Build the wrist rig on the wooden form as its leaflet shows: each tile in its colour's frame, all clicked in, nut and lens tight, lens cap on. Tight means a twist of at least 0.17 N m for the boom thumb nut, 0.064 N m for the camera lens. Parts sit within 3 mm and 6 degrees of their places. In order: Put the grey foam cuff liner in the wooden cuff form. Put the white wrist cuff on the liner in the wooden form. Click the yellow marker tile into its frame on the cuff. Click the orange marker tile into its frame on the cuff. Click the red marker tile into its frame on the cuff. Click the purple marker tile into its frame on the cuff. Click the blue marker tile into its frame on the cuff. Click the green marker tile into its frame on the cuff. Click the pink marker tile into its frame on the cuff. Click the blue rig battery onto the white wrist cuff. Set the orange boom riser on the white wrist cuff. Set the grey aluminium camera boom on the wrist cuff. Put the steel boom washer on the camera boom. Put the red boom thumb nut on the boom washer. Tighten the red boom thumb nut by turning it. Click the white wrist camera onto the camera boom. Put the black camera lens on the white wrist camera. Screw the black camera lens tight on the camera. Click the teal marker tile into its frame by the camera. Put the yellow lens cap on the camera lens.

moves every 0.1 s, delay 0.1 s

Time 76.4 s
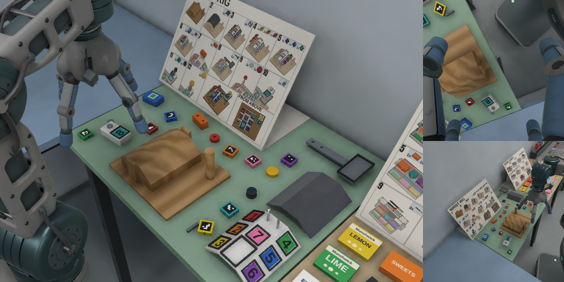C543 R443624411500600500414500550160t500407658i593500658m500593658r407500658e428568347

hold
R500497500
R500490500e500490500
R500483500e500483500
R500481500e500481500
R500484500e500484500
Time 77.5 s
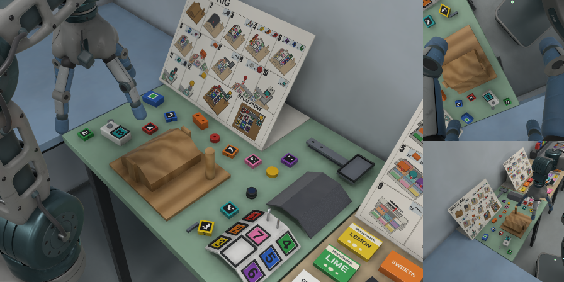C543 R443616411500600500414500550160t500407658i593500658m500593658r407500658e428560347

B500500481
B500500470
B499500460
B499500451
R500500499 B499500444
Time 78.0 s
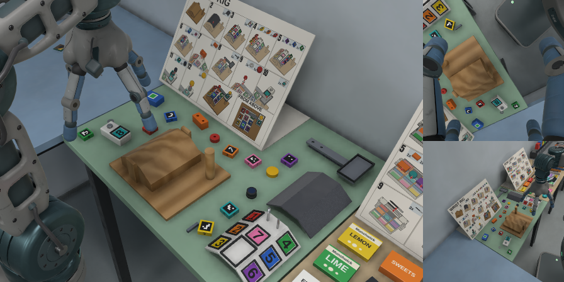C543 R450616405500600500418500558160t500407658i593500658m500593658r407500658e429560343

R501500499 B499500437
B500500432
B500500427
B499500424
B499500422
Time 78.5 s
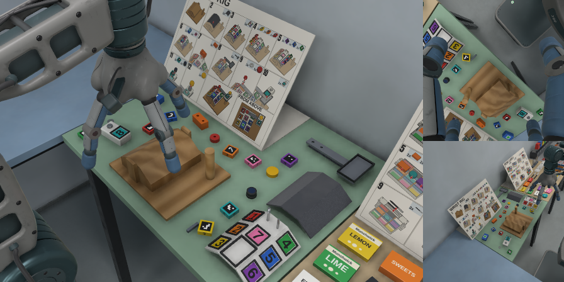C543 R466616382500600500437500578160t500407658i593500658m500593658r407500658e429560330

B499500422
B499500424
B499500427
B499500430
B499500435
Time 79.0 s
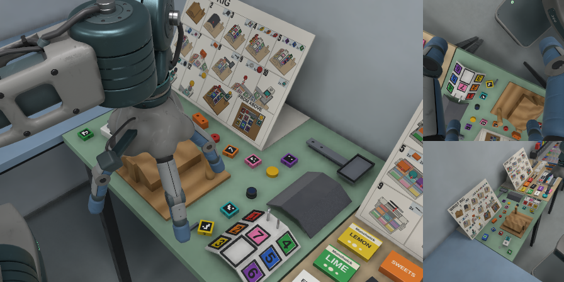C543 R475616357500600500460500592160t500407658i593500658m500593658r407500658e425560315

B499500442
B499500451
B500500460
B500500469
R500500501 B500500478
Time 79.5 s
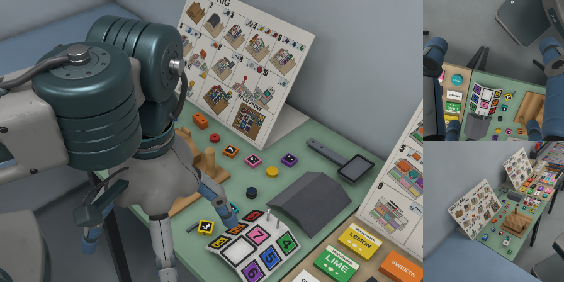C543 R478616335500600500481500598160t500407658i593500658m500593658r407500658e420560306

B500500489
R500499501 B501500500
B504500513
B509500528
R501500501 B514500542
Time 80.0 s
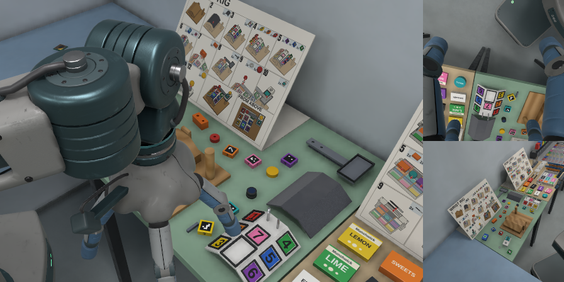C543 R479616335500600500482500598160t500407658i593500658m500593658r407500658e420560305

R501501502 B517501552
B520501561
R500500501 B523501567
B525502571
B525502573
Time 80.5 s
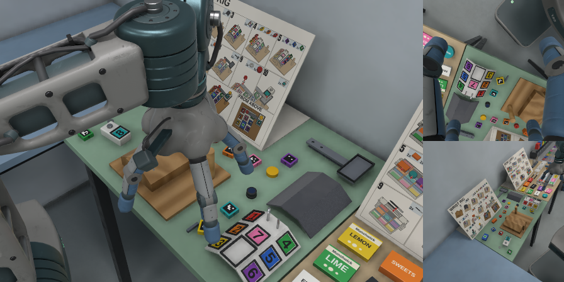C543 R487616360500600500461500592160t500407658i593500658m500593658r407500658e435560317

B524502571
B523502566
B521501559
B518501550
B514501540
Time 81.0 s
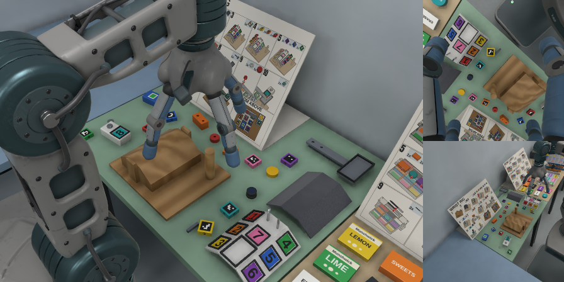C543 R489616391500600500439500579160t500407658i593500658m500593658r407500658e450560336

B510501528
R500499499 B505500513
R500499498
hold
hold
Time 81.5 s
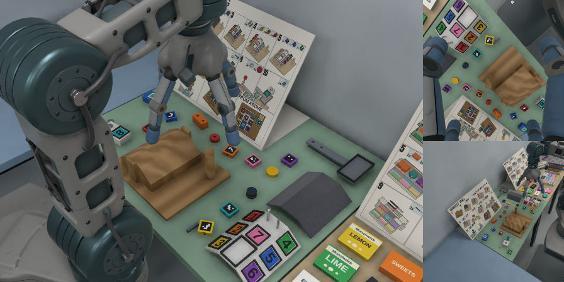C543 R488616399500600500433500574160t500407658i593500658m500593658r407500658e454560343

hold
hold
Ri506500497r494500497
Ri517500491r483500491
Ri519500490r481500490
Ri521500487r479500487
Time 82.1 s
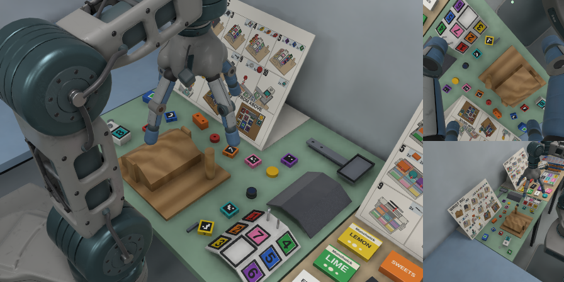C543 R488616399500600500433500574160t500407658i599500655m500593658r401500655e454560343

Ri517500488r483500488
Ri512500490r488500490
hold
hold
R506502500500504500500e514502499
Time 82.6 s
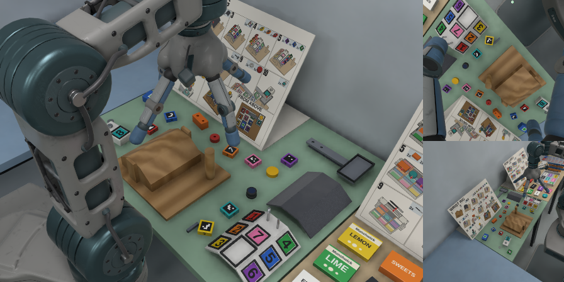C543 R488616399500600500433500574160t500407658i623500639m500593658r377500639e454560343

R509506501500508500500e521506500
R509509500500509500500e516509503
R509509501501510500500
R513512502501513500500
R526520502500524500500
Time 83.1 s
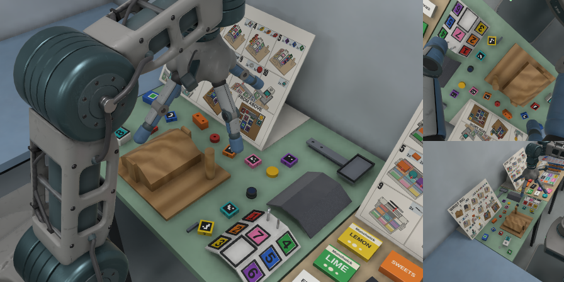C543 R492619399501600500444501583160t500407658i624500638m500593658r376500638e461563344

R536527503500533500500
R540531504501537500500
R541531503501538500500
R541530503501538500500
R542531503501538499500
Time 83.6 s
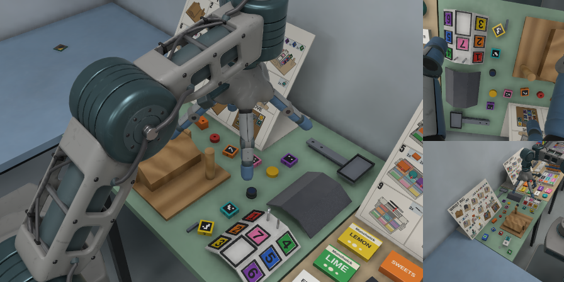C543 R510633400499600499498501600160t500407658i624500638m500593658r376500638e471576349

R542531503500538499500
R541530503500538499500
R541530504500538498500
R541530503500538498500
R540530503500537499500
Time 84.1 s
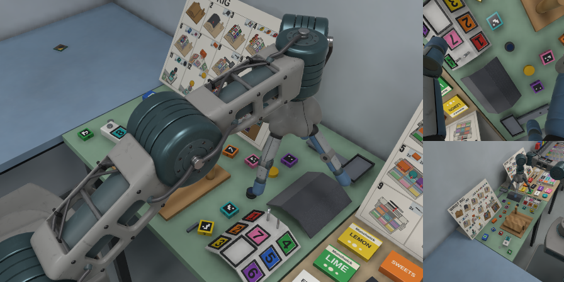C543 R532650402499600499565501576160t500407658i624500638m500593658r376500638e484593354

R537530503500533499500
R525526502500522498500
R513520501501512498500
R505510501
R502502501500501499500
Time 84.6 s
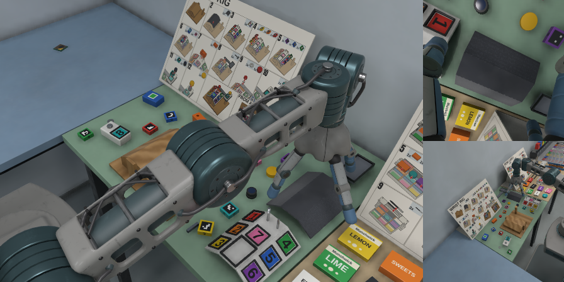C543 R547665403499600500593501536160t500407658i624500638m500593658r376500638e493608358

hold
R500500500
hold
R500503500
R500512501
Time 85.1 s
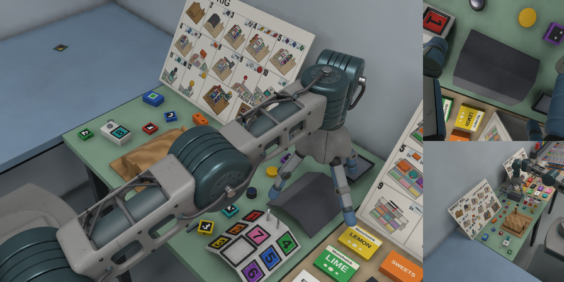C543 R548666403500600500594500535160t500407658i624500638m500593658r376500638e494610358

R500520502
R500521502
R500518501
R500516500
R500514499
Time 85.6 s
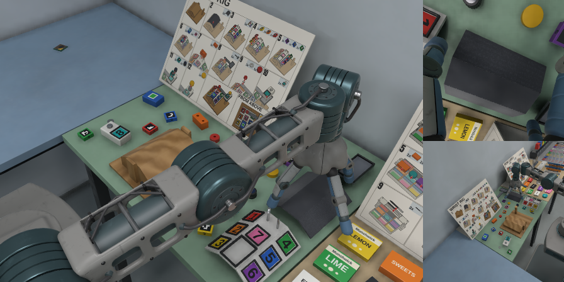C543 R548674403500600500593500535160t500407658i624500638m500593658r376500638e494618358

hold
R500502500
hold
hold
Rt500505500m500495500
hold
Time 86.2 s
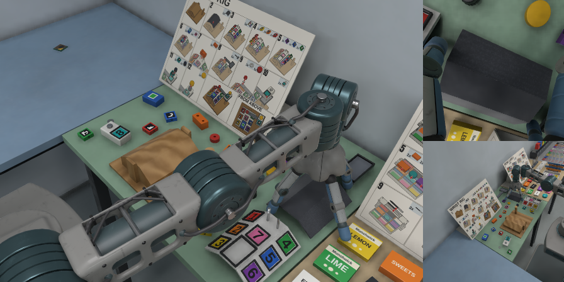C543 R548678403500600500593500535160t500407658i624500638m500593658r376500638e494622358

Rt500505500
Rt500504500m500496500
Rt500504500m500496500
Rt500504501m500493502
Rt500514504i497500503m500476505r503500503
Rt500525504i494500506m500461504r506500506
Ri493500506r507500506
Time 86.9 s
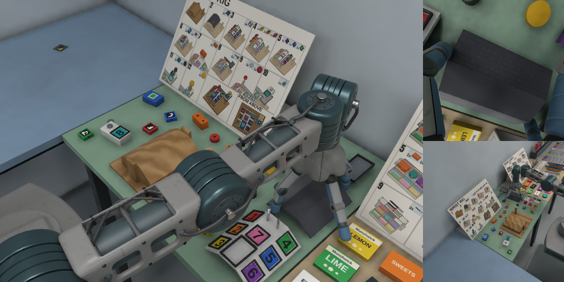C543 R548678403500600500593500535151t500415658i623500639m500585658r377500639e494622358

Rt500526503i492500506m500461503r508500506
Rt500524503i493500506m500462503r507500506
Rt500522503i493500505m500463503r507500505
Rt500521503i493500505m500465503r507500505
R500497500t500520502m500466503
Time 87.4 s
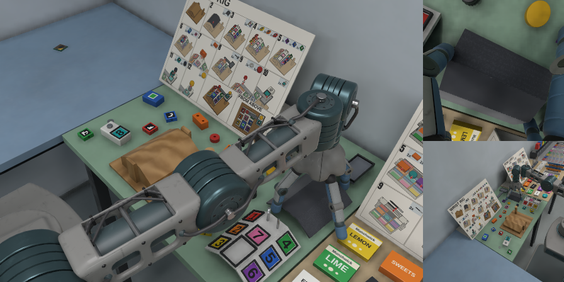C543 R548678403500600500593500536148t500417659i613500648m500584659r387500648e494622358

R500487500i495500503m500467503r505500503
R498475501t500519503
R494462502t500518503i497500502m500470503r503500502
R489455504t500516503i497500502m500473504r503500502
R480454507t500515503m500475504
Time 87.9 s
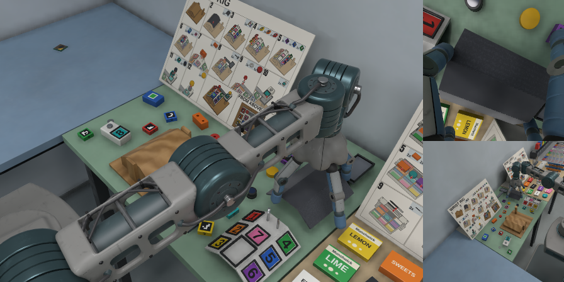C543 R547670404500600500593500535148t500417658i606500652m500584658r394500652e493612358

R470460511t500514503i499500500m500477504r501500500
R460472515i501500499r499500499
R453485517i500500499r500500499
R450494518t500515503i497500501m500476504r503500501
R449499518i495500502m500475504r505500502
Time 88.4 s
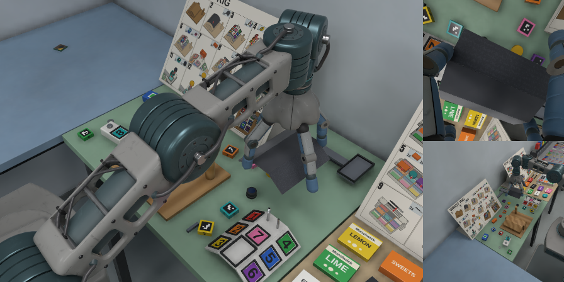C543 R532651409501600500594499535149t500417658i604500653m500584658r396500653e481595359

R449501518i494500503r506500503
R449501519
R448501519
R448501519
R449501518
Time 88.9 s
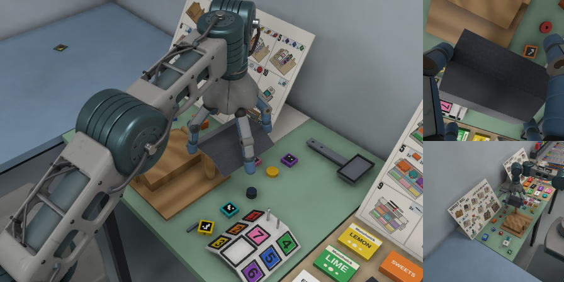C543 R502650421501600500594499535149t500417658i598500656m500584658r402500656e463595362

R449501518
R449502518
R451507518
R456519516
R464528513
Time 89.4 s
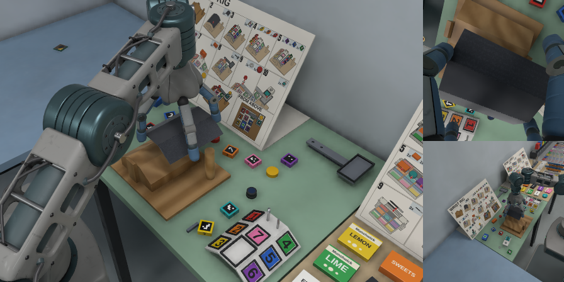C543 R477650430502600500594499535149t500417658i597500656m500584658r403500656e453596367

R478531507
R491526503
R499515500
hold
hold
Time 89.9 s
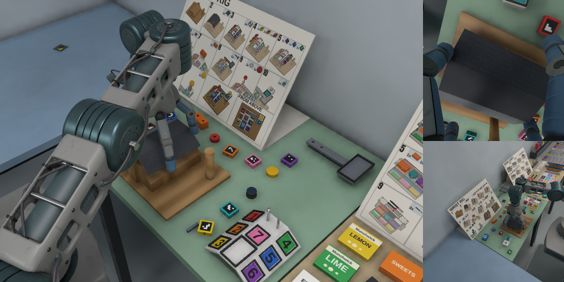C543 R465663434501600500594499535149t500417658i597500656m500584658r403500656e455607374

hold
R500506499500499500500
R500512498500498500500
R500513499
R500509500
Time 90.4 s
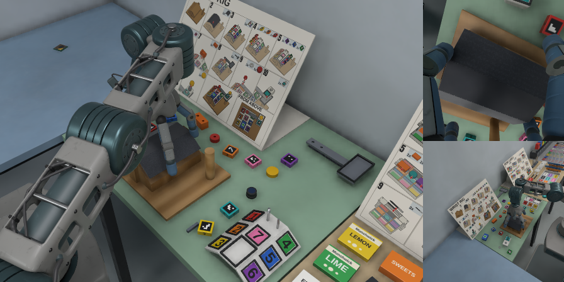C543 R465666434500600500593500537149t500417658i597500656m500584658r403500656e456610374

R500507500
R500507499
R500507499500500500500
hold
hold
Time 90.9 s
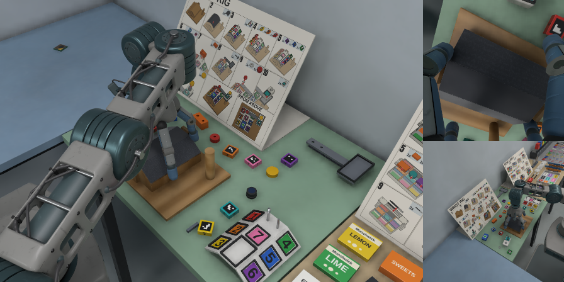C543 R465668434500600501593499538149t500416658i597500656m500585658r403500656e456613375

hold
Rt500508502m500487503
Rt500501500m500501500
Rt500498500m500502500
R500503500500501500500t500496500m500503500
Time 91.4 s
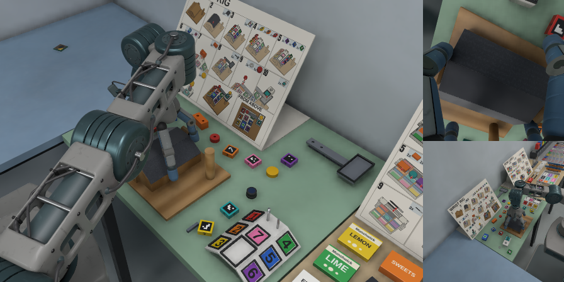C543 R465669434501600500592499538151t500416658i597500656m500586658r403500656e456613375

Rt500495501i508500496m500505500r492500496
Rt500492500i517500490m500505500r483500490
Rt500495500i520500487r480500487
Ri516500489r484500489
Ri511500492r489500492
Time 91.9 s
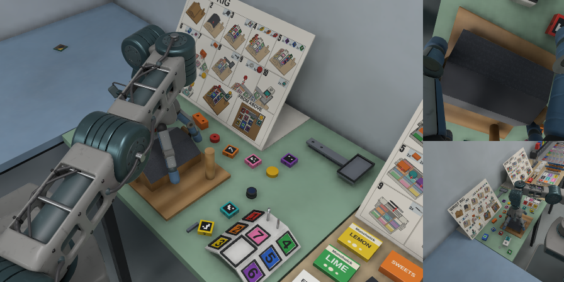C543 R465670434501600500593499537160t500406658i614500646m500593658r386500646e456614375

Ri507500494r493500494
Ri505500496r495500496
hold
R500493500
R500482500
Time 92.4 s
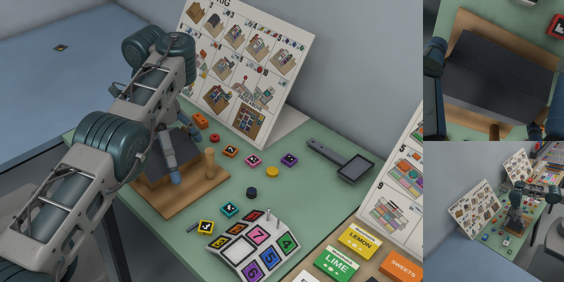C543 R465670434501600500593499537160t500406658i624500638m500594658r376500638e456614375

R500471501
R500461503
R498454507
R497450510
R496449514
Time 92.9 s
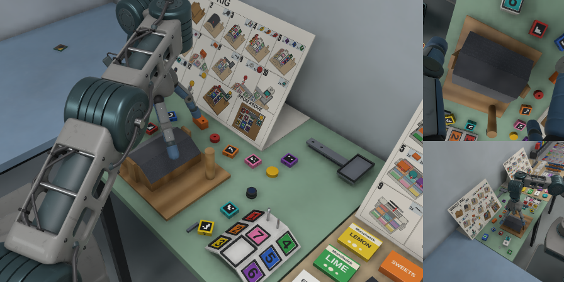C543 R464650436501600501593499537160t500406658i624500638m500594658r376500638e457597374

R495449519
R492455526500500501500
R488466535
R485477543
R482487550
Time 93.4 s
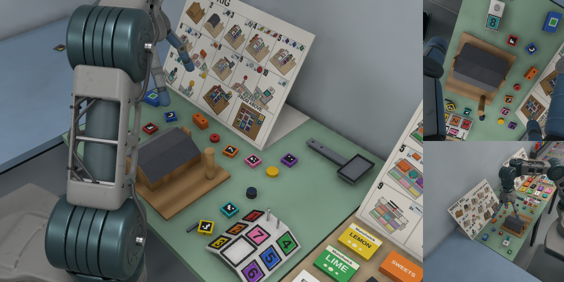C543 R460628450499600500593501537160t500406658i624500638m500594658r376500638e462572380

R481494553500500499500
R482497553
R483498554
R483498554
R484498549
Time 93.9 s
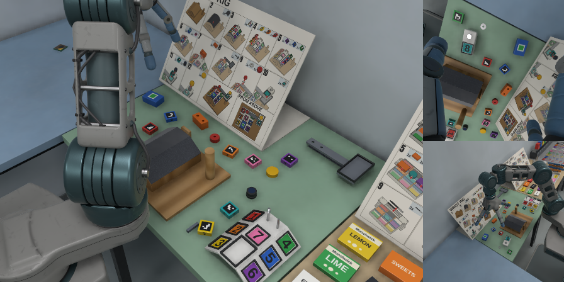C543 R451626477499600499593501536160t500406658i624500638m500594658r376500638e455568405

R488497538
R492496528
R494496525e478502523
R493497525e470502524
R493497528e461506529
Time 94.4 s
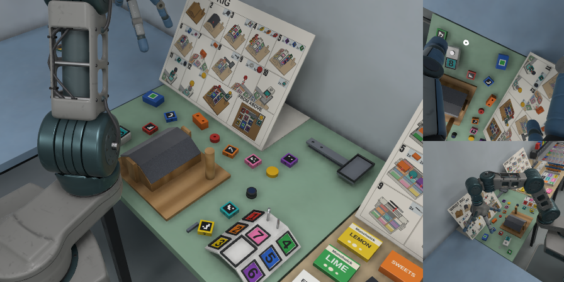C543 R446626494499600500593501536160t500406658i624500638m500594658r376500638e442568422

R497495529e468513533
R500495523
R513497496
R526500467
R528499452
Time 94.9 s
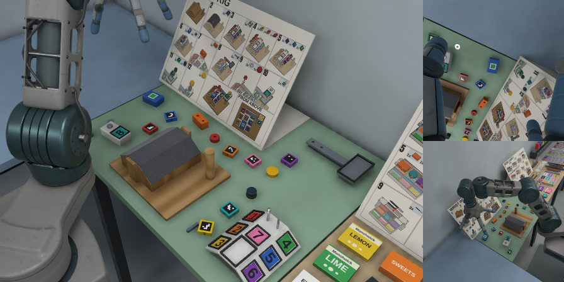C543 R448625499500600500593500537160t500406658i624500638m500594658r376500638e431571432

R526500451
R526501453
R527500452499501500500
R527499451
R527500452
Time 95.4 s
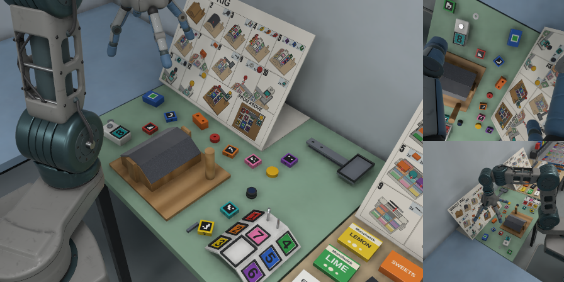C543 R462625473500600501593500536160t500406658i624500638m500594658r376500638e433561408

R527500452
R527500452
R527500452
R527500452
R527499452
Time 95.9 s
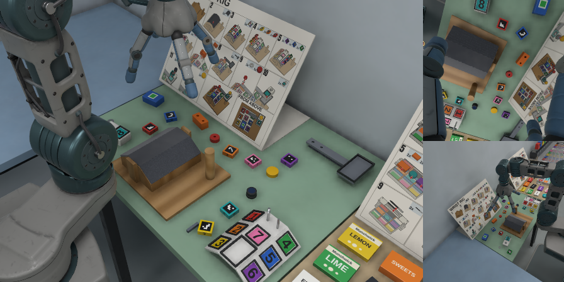C543 R476625447500600501593500536160t500406658i624500638m500594658r376500638e433560390

R527499452
R527500452
R527500452
R527500452
R526500452
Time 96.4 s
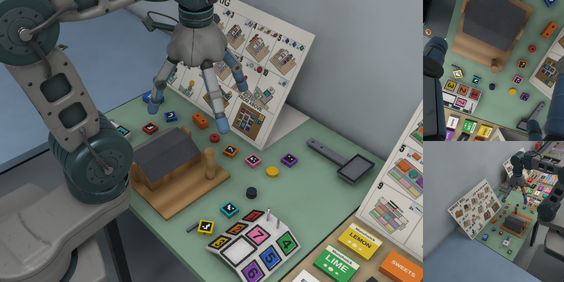C543 R490625420500600501593500536160t500406658i624500638m500594658r376500638e432561378

R526500452
R527500452499501500500
R527502453
R526506454
R524517457
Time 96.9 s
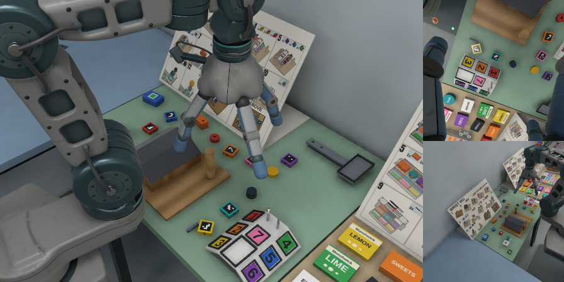C543 R504626394499600501593500536160t500406658i624500638m500594658r376500638e435562372

R521528462
R516540472
R511547480
R508551486
R506550490
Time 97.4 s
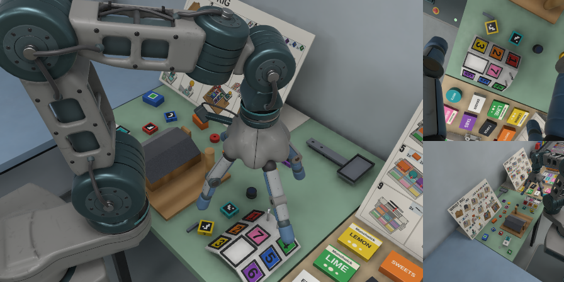C543 R513645378499600500593501536160t500406658i624500638m500594658r376500638e443561369

R504541494
R502529497
R500515499
hold
hold
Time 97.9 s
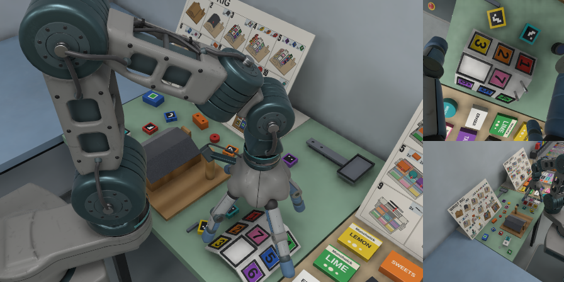C543 R514661375499600500593501535160t500406658i624500638m500594658r376500638e453560369

hold
hold
R500502500
R501510501
R501519501
R500522501
